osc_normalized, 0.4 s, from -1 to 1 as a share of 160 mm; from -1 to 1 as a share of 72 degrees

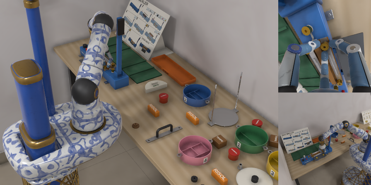R 374 463 74, 12 -12 -99, -63 76 -17, 24, tips 0 -20 146, 18 10 146, -17 10 147. Base. Camera -443 -1284 1245, 42 70 -58, 86 -51 0

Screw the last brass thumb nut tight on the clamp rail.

[-0.002, -0.002, -0.005, -0.001, 0.001, -0.001, 0.78, 0.000, 0.032, 0.000, -0.029, -0.012, -0.003, 0.032, -0.020, -0.001, 0.000, 0.000, 0.000]
